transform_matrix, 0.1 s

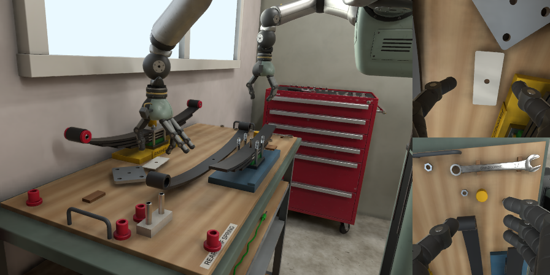R 457 -305 191, -1 -1 -100, -100 0 1, 54, tips 0 -37 145, 23 35 147, 0 35 146, -23 35 146. L 622 246 78, -1 2 -100, 99 11 -1, 68, tips 0 48 145, 23 -103 129, 0 -38 147, -23 -103 129. Base. Camera 150 967 343, 39 -89 -26, -91 -41 5
right matrix: -0.002 -1.000 -0.006 0.457 -1.000 0.002 -0.008 -0.305 0.008 0.006 -1.000 0.191; gripper: 0.054; thumb: 0.000 -0.037 0.145; index: 0.023 0.035 0.147; middle: 0.000 0.035 0.146; ring: -0.023 0.035 0.146
left matrix: -0.110 0.994 -0.011 0.622 0.994 0.110 0.017 0.246 0.019 -0.009 -1.000 0.078; gripper: 0.068; thumb: 0.000 0.048 0.145; index: 0.023 -0.103 0.129; middle: 0.000 -0.038 0.147; ring: -0.023 -0.103 0.129
base: 0.000 0.000 0.000

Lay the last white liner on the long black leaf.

right matrix: -0.002 -1.000 -0.006 0.456 -1.000 0.002 -0.010 -0.305 0.010 0.006 -1.000 0.191; gripper: 0.055; index: 0.023 0.036 0.147; middle: 0.000 0.036 0.147; ring: -0.023 0.036 0.146
left matrix: -0.110 0.994 -0.003 0.630 0.994 0.110 0.009 0.244 0.010 -0.002 -1.000 0.075; gripper: 0.056; thumb: 0.000 0.039 0.145; index: 0.023 -0.102 0.129; middle: 0.000 -0.034 0.147
